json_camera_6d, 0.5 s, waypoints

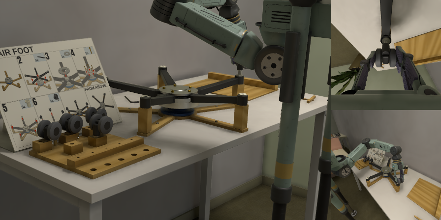R 280 -188 1983, 29 85 43, -51 -25 83, 48. Base. Camera 513, 3 -96 -26
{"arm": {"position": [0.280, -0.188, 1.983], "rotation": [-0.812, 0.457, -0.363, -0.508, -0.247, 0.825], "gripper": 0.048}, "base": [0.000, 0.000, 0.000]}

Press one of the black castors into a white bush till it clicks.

{"arm": {"position": [0.279, -0.173, 1.987], "rotation": [-0.812, 0.455, -0.367, -0.510, -0.245, 0.825], "gripper": 0.039}, "base": [0.000, 0.000, 0.000]}
